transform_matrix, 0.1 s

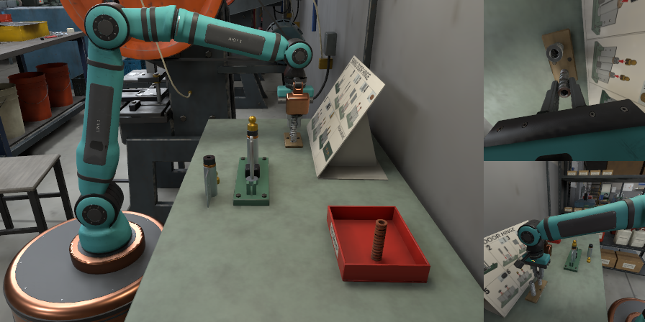R 729 82 78, 0 0 -100, 100 -1 0, 20. Camera 609 -1116 498, -4 91 -42, 100 4 -2
matrix: 0.010 1.000 -0.002 0.729 1.000 -0.010 -0.004 0.082 -0.004 -0.002 -1.000 0.078; gripper: 0.020

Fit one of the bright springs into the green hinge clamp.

matrix: 0.010 1.000 -0.002 0.729 1.000 -0.010 -0.003 0.082 -0.003 -0.002 -1.000 0.100; gripper: 0.000
